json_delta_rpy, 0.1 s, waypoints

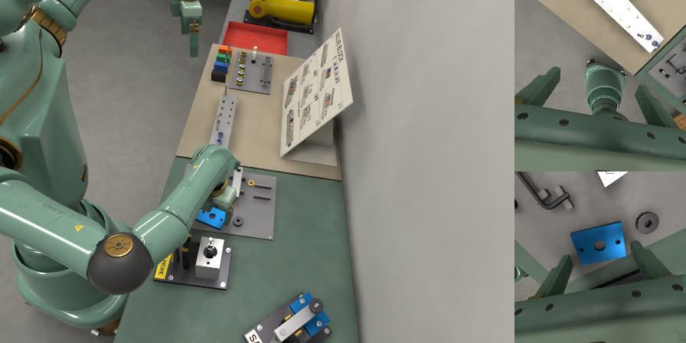R 501 -185 898, 0 0 -100, 86 -51 0, 85. L 465 239 1146, 0 0 -100, 17 -98 0, 110. Base. Camera 447 -652 1653, 20 61 -76, 98 -16 13

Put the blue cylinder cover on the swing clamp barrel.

{"right": {"position": {"x": 0.4, "y": 0.0, "z": -15.6}, "rotation": {"roll": 0.0, "pitch": -0.4, "yaw": 0.1}}, "left": {"position": {"x": 0.3, "y": 0.0, "z": -0.1}}, "base": {"forward": -0.2, "left": -0.1, "turn_left": 0.0}}
